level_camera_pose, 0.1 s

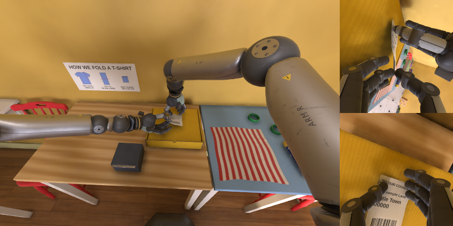R 29 530 521, 2 98 17, 92 -9 38, 30, tips 0 -25 145, 23 22 147, 0 23 146, -23 23 147. L -9 507 425, 83 40 38, 31 -91 27, 0, tips 0 7 143, 23 -21 146, 0 -10 144, -23 -21 146. Base. Head 2 46. Camera 633, 0 72 69, 100 0 0
R507632380502598517592491538030t500500500i500500500m500500500r500500500 L498627356583540538531409527000t500500500i500500500m500500500r500500500 B500500500 E500500

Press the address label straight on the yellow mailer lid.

R507634380503598517592490538030i500501501r500500499 Lm500501500
